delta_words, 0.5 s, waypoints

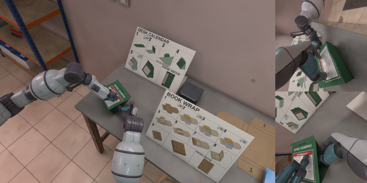R -75 919 586, -73 38 57, 66 62 42, 0, tips 22 50 153, 31 68 155, 6 65 154. L -125 849 635, 43 75 51, -72 -6 69, 41, tips 21 -16 153, 22 -101 155, 9 -54 93. Base. Camera 958, 3 79 61, 100 -3 0

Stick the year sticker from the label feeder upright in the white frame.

R right 0 tipaway 0t499514494i499487495m501497498 L right 1 up 4 near 1 tipaway 0 open 1t500501500i500500500m500500500 B500500500
